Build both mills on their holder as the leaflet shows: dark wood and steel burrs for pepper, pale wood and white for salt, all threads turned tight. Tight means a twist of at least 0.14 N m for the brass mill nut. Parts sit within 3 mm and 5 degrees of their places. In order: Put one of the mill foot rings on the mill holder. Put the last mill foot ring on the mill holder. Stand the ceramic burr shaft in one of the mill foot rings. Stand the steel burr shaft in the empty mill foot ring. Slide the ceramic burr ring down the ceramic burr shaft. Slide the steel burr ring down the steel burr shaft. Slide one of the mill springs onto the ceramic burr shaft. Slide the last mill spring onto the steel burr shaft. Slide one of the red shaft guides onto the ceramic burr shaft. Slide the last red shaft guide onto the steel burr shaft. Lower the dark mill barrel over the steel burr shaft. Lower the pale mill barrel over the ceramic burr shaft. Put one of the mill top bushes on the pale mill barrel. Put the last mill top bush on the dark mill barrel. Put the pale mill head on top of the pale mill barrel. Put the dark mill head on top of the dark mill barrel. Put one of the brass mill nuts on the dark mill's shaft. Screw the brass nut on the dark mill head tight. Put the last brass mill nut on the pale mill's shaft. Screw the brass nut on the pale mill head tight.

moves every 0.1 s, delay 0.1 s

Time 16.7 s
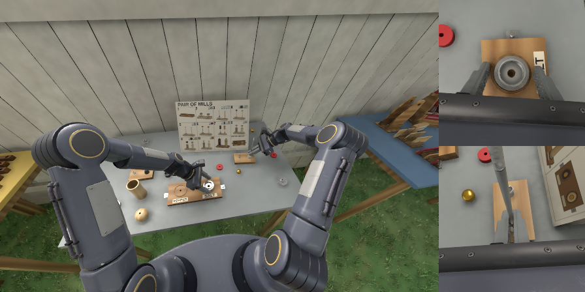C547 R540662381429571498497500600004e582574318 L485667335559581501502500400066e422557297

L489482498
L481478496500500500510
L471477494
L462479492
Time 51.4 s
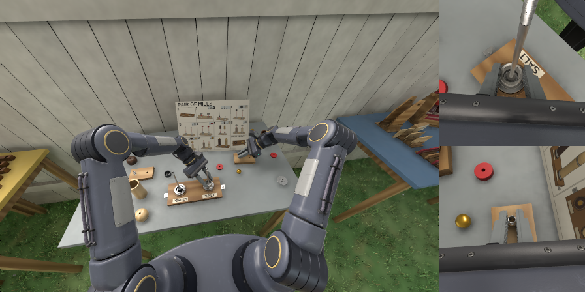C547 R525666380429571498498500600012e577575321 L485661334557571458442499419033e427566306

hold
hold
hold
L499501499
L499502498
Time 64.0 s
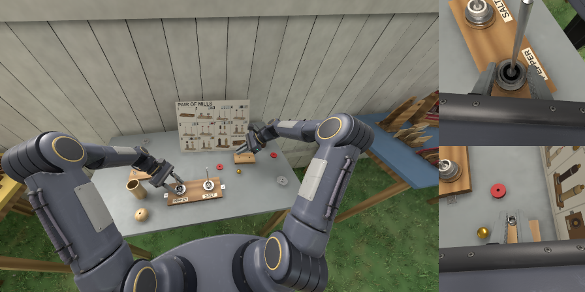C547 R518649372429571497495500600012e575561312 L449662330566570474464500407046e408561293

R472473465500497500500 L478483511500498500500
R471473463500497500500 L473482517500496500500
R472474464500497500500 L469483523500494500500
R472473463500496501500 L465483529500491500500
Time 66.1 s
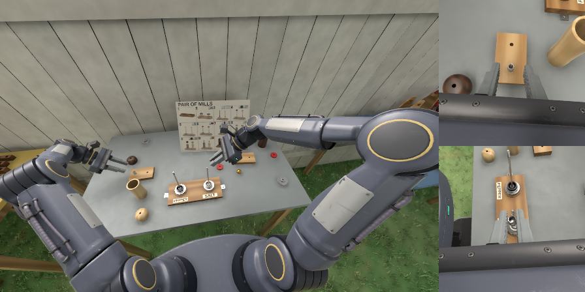C547 R489622336430571489485500599012e569541286 L381654352570571511515500401035e387580291

hold
R502499499 L502498499
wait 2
R501500499
hold
R500500499 L501500500
R495500498 L503504500
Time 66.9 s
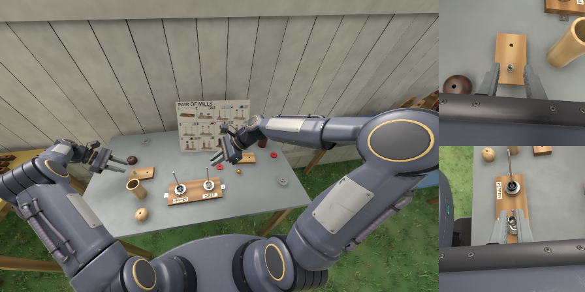C547 R489622336430571489485500599012e569541286 L381654352570571511515500401035e387580291

R490501497 L506509500
R487503497 L509516501
R487504497 L511521501
R491505497 L511520501
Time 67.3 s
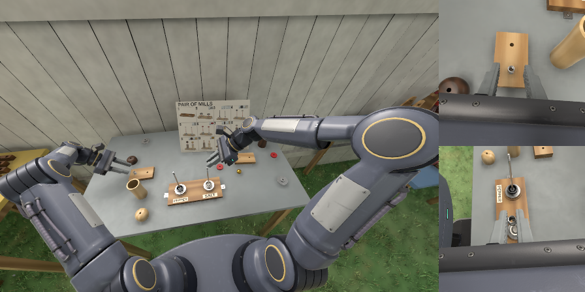C547 R484623335430571489485500599012e567542288 L384660352570571511515500401035e387582292

R496507498 L509515500500500500500
R499510499 L507510500
R501514499 L505507500500500500465
R501522499
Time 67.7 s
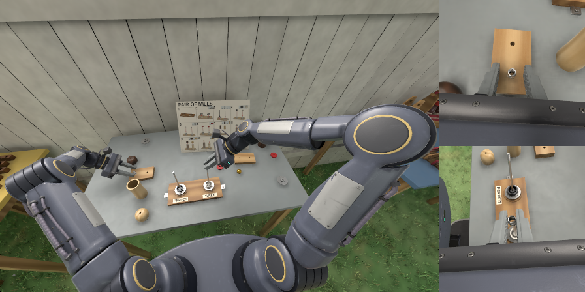C547 R483627334430571489485500599012e567542290 L387666353570571511515500401035e387583293

R501528499
R501532499
R501533500e502516526
R501533499
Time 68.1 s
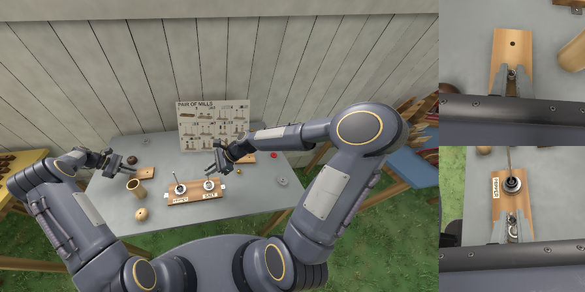C547 R483640334430571489485500599012e566546298 L387666353570570511515500401012e387584294

R501533499
R501533499
R501531499
R501524499
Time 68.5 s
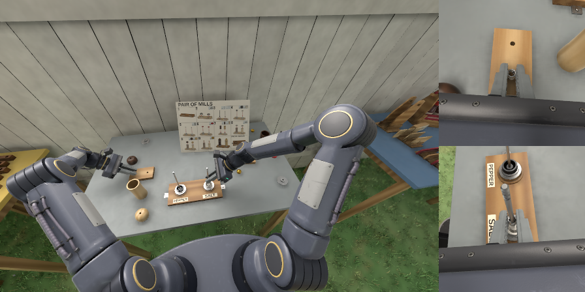C547 R483655334430571489485500599012e567555309 L387666353570570511515500401012e387584293

R501516499
R501508499
R501504499
hold
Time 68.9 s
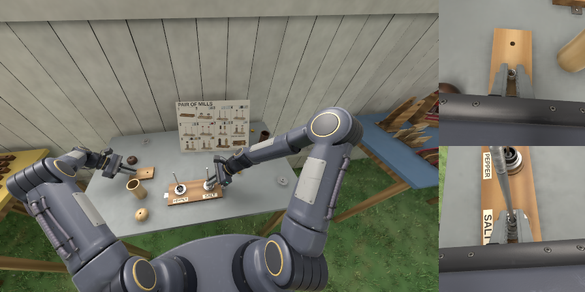C547 R483661334430571489485500599012e568560315 L387666353570570511515500401012e387584293

R501500499
hold
hold
hold
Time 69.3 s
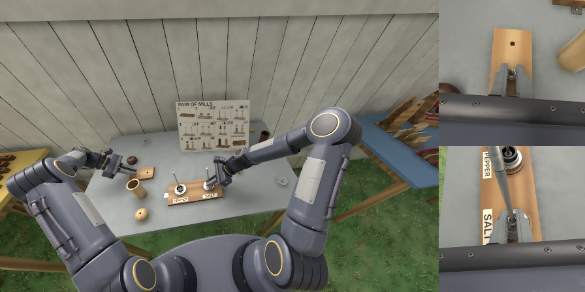C547 R483661334430571489485500599012e568560315 L387666353570570511515500401012e387584293

R501499499500499500513 L501497499
L501493499
R501500499500500500500 L501487499
L501483499
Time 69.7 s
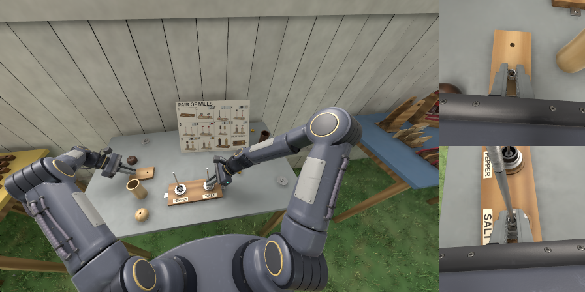C547 R483661334430571489484500599014e568560315 L387664353570571511515500401012e388583293

L503478498
R501499500 L507475496
R503497500 L516473493
R507494500 L525471489
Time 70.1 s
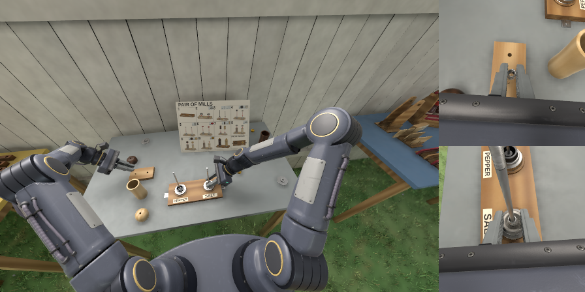C547 R483661334430571489484500599025e568560315 L389655352570571511515500401012e389577291

R513491501 L534471485
R518489503500500500536 L540471483
R525489507500501500500 L544471481
R531491512500502500500 L545473481
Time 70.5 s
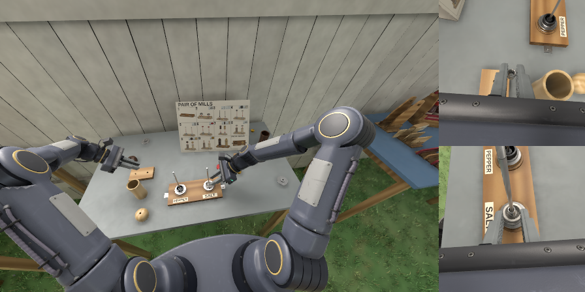C547 R489657336430571489484500599027e570557311 L404643346570571511516500401012e396561283

R538495517500502500500 L547475480
R542499521500503500500 L546476480
R546501524500504500500 L547475480
R546502524500504500500 L546476480
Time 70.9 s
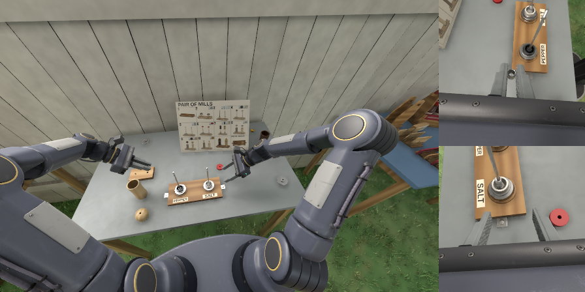C547 R506656344430571492489500599061e576556306 L424632337570571511516500401012e404548271

R546502525500503500500 L542478481
R545502524500503500500 L537480484
R545502525501504500500 L527485488
R545502525500504500500 L517491492
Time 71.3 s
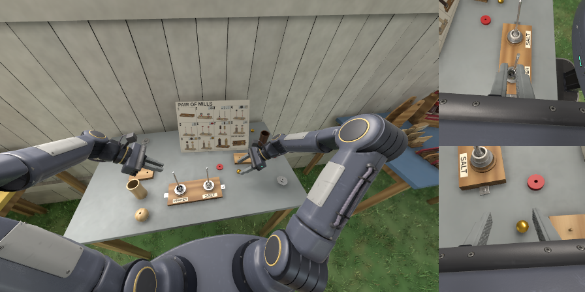C547 R526657355429571496494500600061e581559305 L442623330570571511515500401012e411541259

R544502524500504500500e514514505 L507496496
R545503524500504500500e514516505
R545502524500503500500e512517507 L500499499
R545502525500503499500
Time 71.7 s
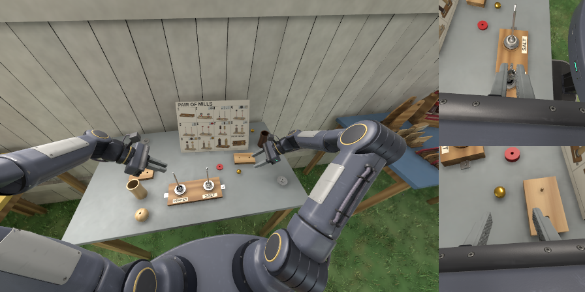C547 R545658366429570500500500600061e587564307 L445622329570571511515500401012e412540256

R545502524501504499500
R545502524501504500500
R546502525500504500500
R544502524500504500500
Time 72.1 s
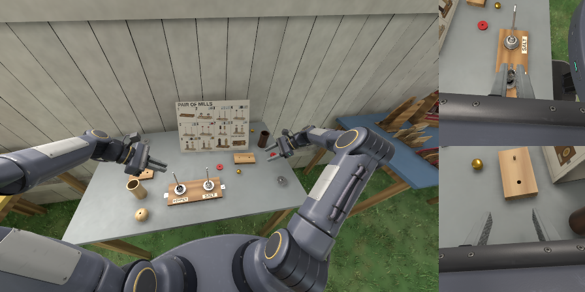C547 R566659377429571503505500600061e591573311 L445622329570571511515500401012e412540256

R539502521500503500500
R534501518501503500500
R525501513
R515500508500502500500
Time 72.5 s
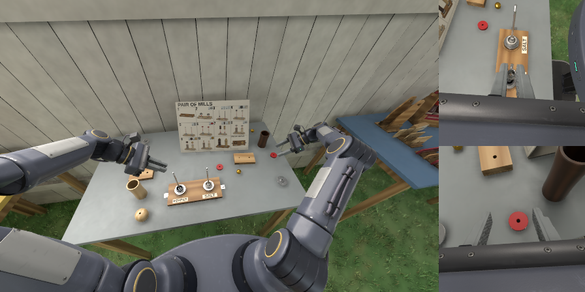C547 R582660386429571507509500600061e594586316 L445622329570571511515500401012e412540256

R506499504
hold
hold
hold
hold
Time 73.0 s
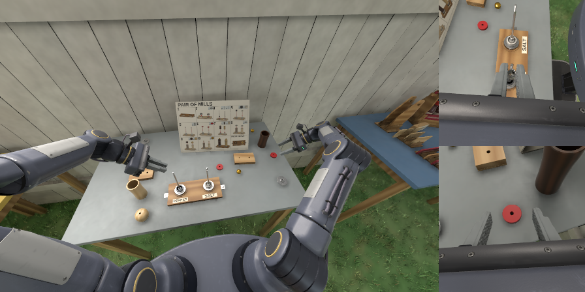C547 R585660388429571507511500599061e595590318 L445622329570571511515500401012e412540256

hold
R498499499 L498500498
hold
R499498499
L499500499
hold
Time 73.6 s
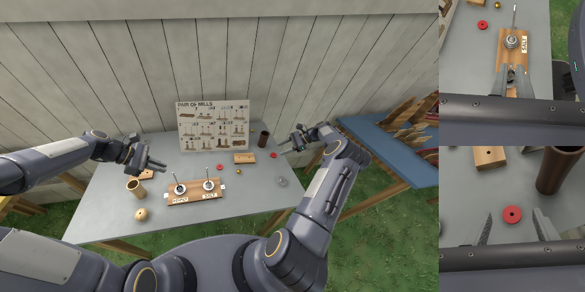C547 R584660388429571507511500599061e595590318 L444622329570571511515500401012e412540256

R499500499 L500500499
R497504499 L505500500
R494510499 L511501500
R491516499 L514502501
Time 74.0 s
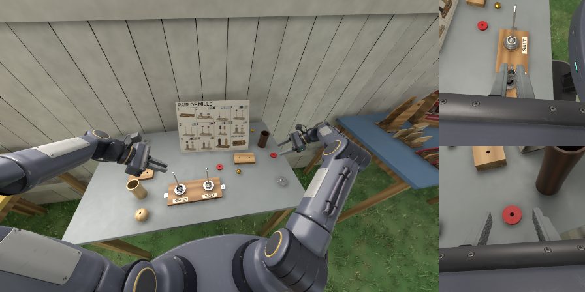C547 R584662388430571507511500599061e595590318 L446622329570571511515500401012e412540256

R488520498 L515504501
R489519499 L509505500
R491515499 L504506499
R493510499 L501510499
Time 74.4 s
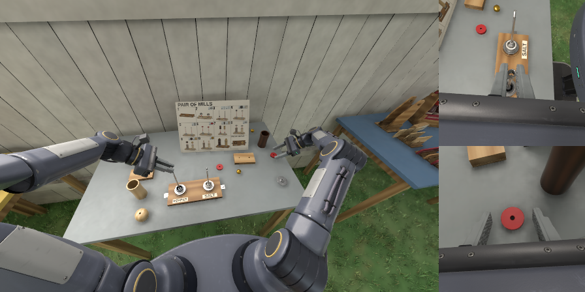C547 R579670388429570507511500599061e594592319 L451624330570571511515500401012e412540257

R496506500501500499469 L500515499
R498503500 L499523499
R499500499500500500500 L499528499
L499531498
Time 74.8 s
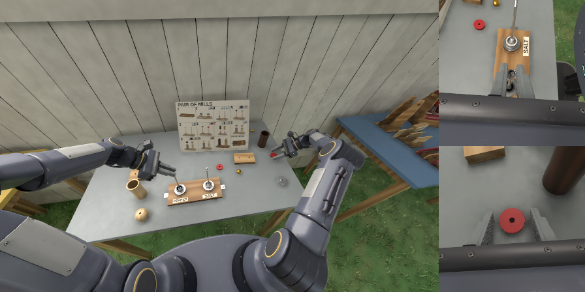C547 R578673388430571508510500599047e594593320 L451633330570571511515500401012e411541262

L499533498
L499534499
L500533499
L500533499
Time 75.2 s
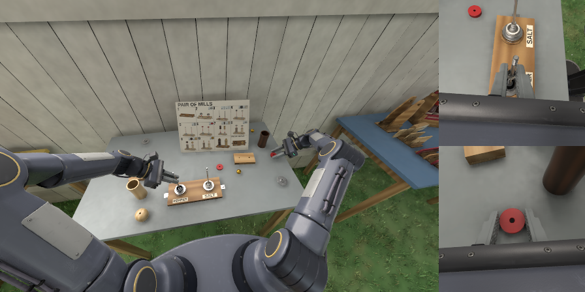C547 R578673388430571508510500599038e594593320 L451648330570570511515500401012e408546271

L499530499
L499523499
L499516499
L500509498
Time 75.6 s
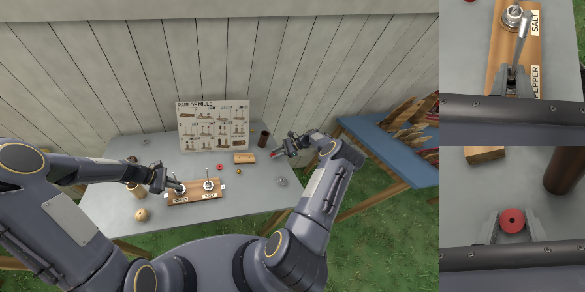C547 R578673388430571508510500599038e594593320 L451660330570570511515500401012e405552280

L500504499
L499502499
L499500499
hold
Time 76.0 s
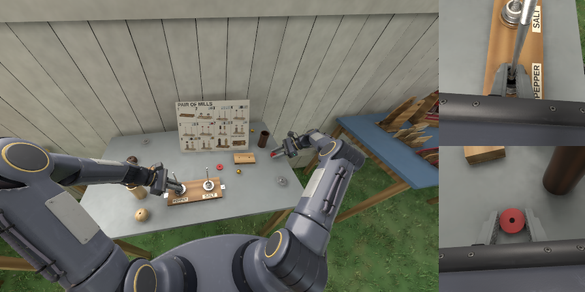C547 R578673388430571508510500599038e594593320 L451662330570571511515500401012e404554281

hold
R500496499 L500499499500500500513
R499491499
R496484497
R491479494500499500500 L499500499
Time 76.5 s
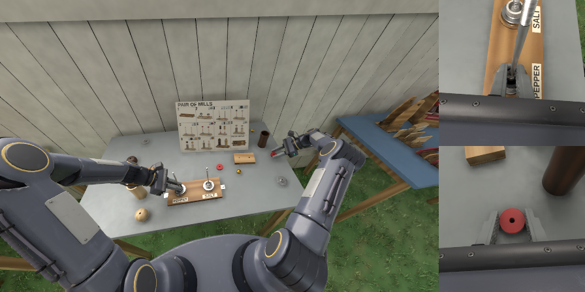C547 R578671388430571508510500599038e594592319 L451662330570571511515500401019e404554281

R481477488500498500500
R471476482500497500500 L499499499
R463476476500497500500 L497497498
R458477473500496500500 L494495498
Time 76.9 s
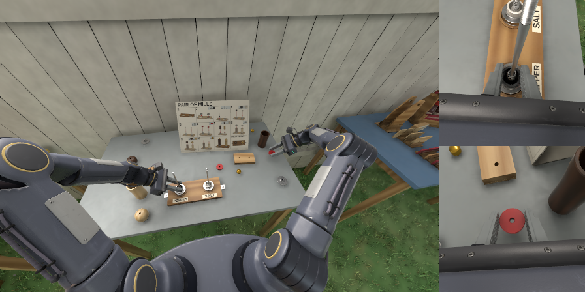C547 R570662384430571506508500600038e592581315 L451662330570571511515500401025e404554281

R455477472500496500500 L489492498
R456478473500496500500 L485488500
R455478472500496500500 L483484507
R456478472499496500500 L483482515
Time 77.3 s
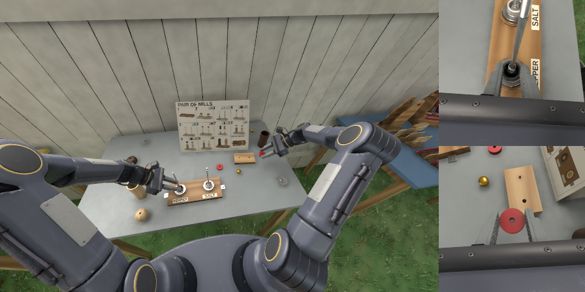C547 R552653372430571503503499600038e587565308 L447658329570571511515500401025e404552278

R457478473499496500500 L486481525
R456478473500496501500e490481483 L488481534
R455478472500496501500e491482483 L490483535
R457478473500496500500e489483484 L492485531
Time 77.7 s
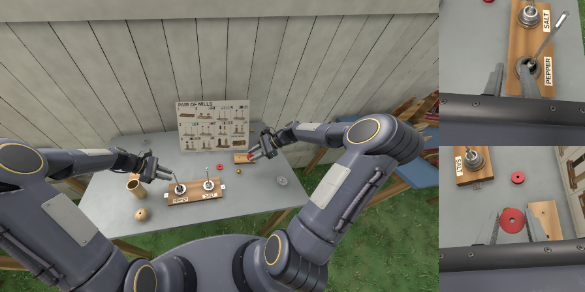C547 R532643361429571498497500600038e581554300 L441650340570571511515500401025e406552280

R457478473500496500500 L494489523
R456478473500496500500 L497493514
R456478473500496500500 L499497506
R457478473500496501500
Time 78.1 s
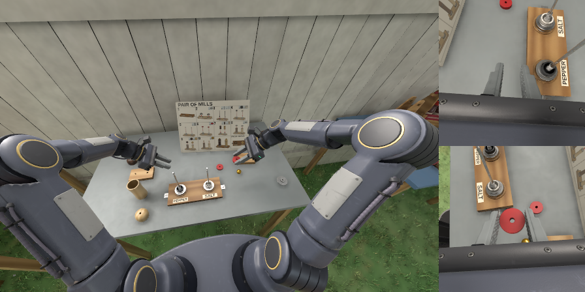C547 R513634349430571494491500600038e576547292 L438646351570571510515499401025e406555284

R460479474500496501500
R465482477500497500500 L500499499
R474487484500498500500
R485492490500498500500
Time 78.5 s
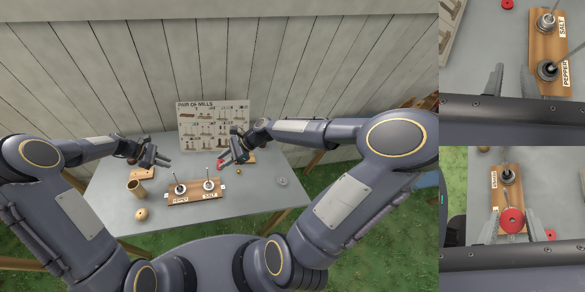C547 R496626339430571490486500599038e572543287 L438645352570571511515500401025e407555285

R493496495
hold
hold
R501499499
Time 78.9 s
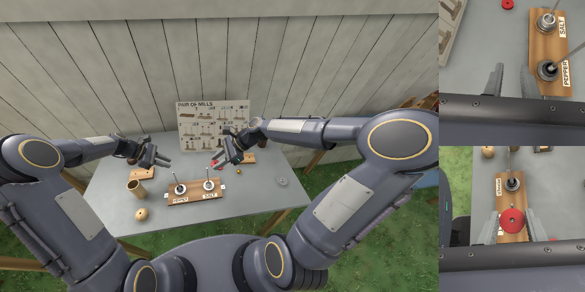C547 R491624336430571489484500599038e571542287 L438645352570571511515500401025e407555285

hold
hold
R501500499
R502500499
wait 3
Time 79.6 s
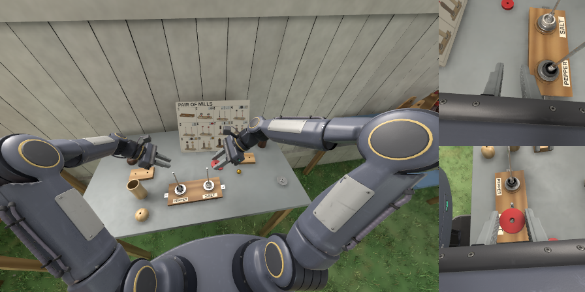C547 R492624336430571489484500599038e571542287 L438645352570571511515500401025e407555285

R493500498
R486500497
R481502496
R481503496
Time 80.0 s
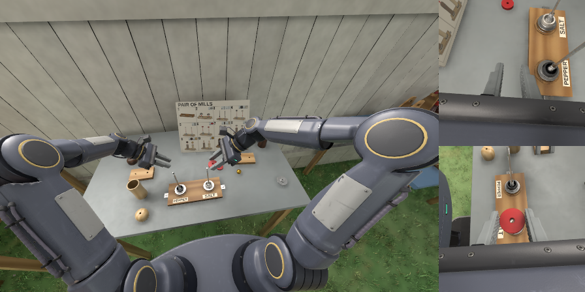C547 R488624336431571489484500599038e570542288 L438645352570571511515500401025e407555285

R486505496
R493507498
R498510498
R500514499
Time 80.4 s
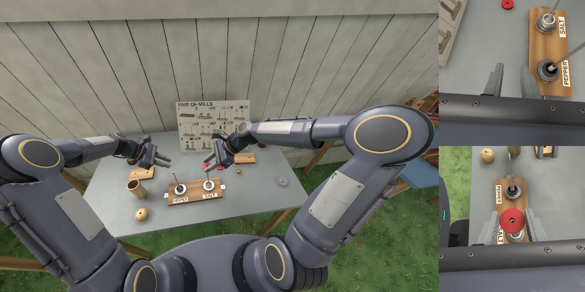C547 R482627335430571489484500599038e568543292 L438645352570571511515500401025e407555285

R501522499
R501530499
R501534499
R501535499
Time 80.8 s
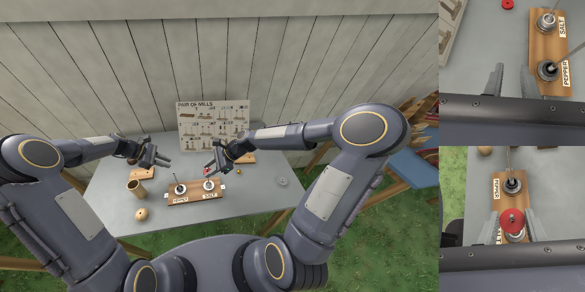C547 R482638335430571489484500599038e568546298 L438645352570571511515500401025e407555285

R501535499
R500534499
R500527499
R501519499
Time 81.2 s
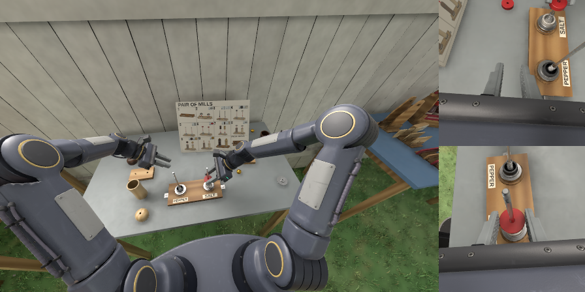C547 R482653334430571489484500599038e568554308 L438645352570571511515500401025e407555285

R501511499
R500505499
hold
hold
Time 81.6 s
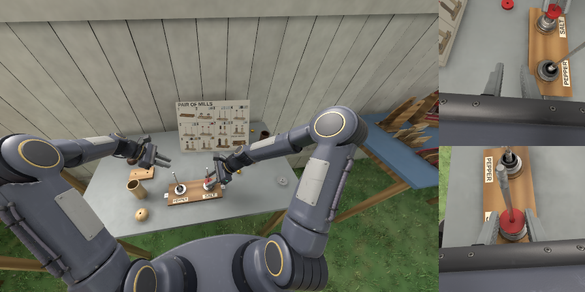C547 R482658334430571489484500599038e568558313 L438645351570571511515500401025e407555285

hold
R501499499500500500513 L506501501500501500536
L514503503
L526506506500503500500
L536509508500505500500
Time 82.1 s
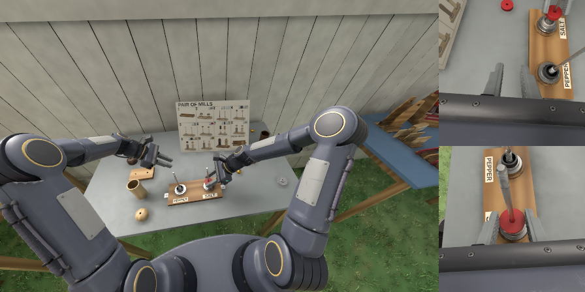C547 R482658335430571489484500599038e568558313 L441646352570571510514500401025e407555286

L544511511500506500500
L548512512500506500500
R503498500 L548512512501506500500
R507495500e507500496 L548511513501507500500
